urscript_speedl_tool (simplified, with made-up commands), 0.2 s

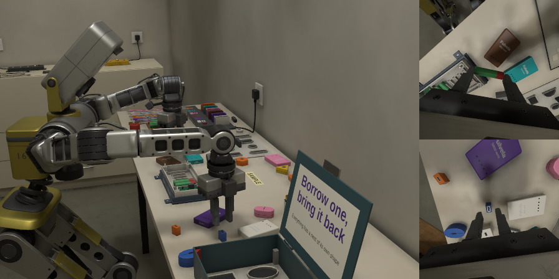R 17 570 1135, 0 100 0, 86 0 50, 28. L -137 538 1645, 0 100 1, 54 -1 84, 64. Base. Camera 1430, -1 30 95, 100 3 0

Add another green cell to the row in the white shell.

right: speedl(in_tool([0.000, 0.000, 0.000, 0.00, 0.00, 0.00]), a=5)
right: rq_move(190)
left: speedl(in_tool([-0.217, -0.198, 0.000, 0.02, 0.02, 1.46]), a=5)
left: rq_move(139)
set_base([0.000, 0.000, 0.00])
